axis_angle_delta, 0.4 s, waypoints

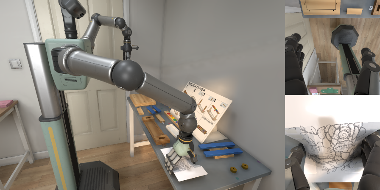R 563 -468 16, 0 1 -100, -100 -8 0, 117, tips 0 -68 144, 23 66 146, 0 66 146, -23 66 146. L 398 277 394, 0 0 -100, 0 -100 0, 126, tips 0 76 145, 23 -74 147, 0 -74 147, -23 -74 147. Base. Camera 264 -943 575, 20 91 -36, 98 -21 1

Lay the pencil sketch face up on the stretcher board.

right position: 0.0 0.0 2.8; rotation: 0.32 -0.94 -0.12 0.2; gripper: 10.2; thumb: 0.0 0.5 0.1; index: 0.0 -0.2 0.0; middle: 0.0 -0.2 0.0; ring: 0.0 -0.2 0.1
left position: 0.0 0.0 0.0; rotation: -0.29 -0.96 0.04 0.1
